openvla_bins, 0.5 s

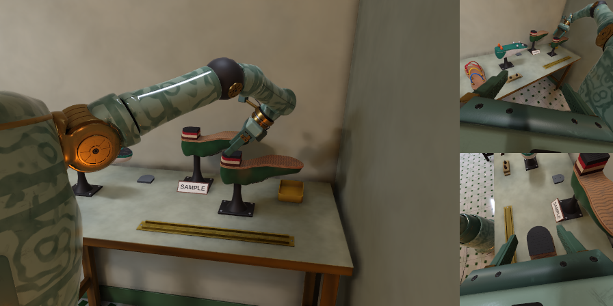R 6 -20 1075, -68 63 37, 16 -36 92, 80. L -728 -24 695, 72 11 68, 62 34 -71, 110. Base. Camera 576, 2 -94 -34

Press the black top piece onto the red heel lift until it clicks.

106 105 81 127 128 128 185 128 128 128 128 128 128 255 128 128 128
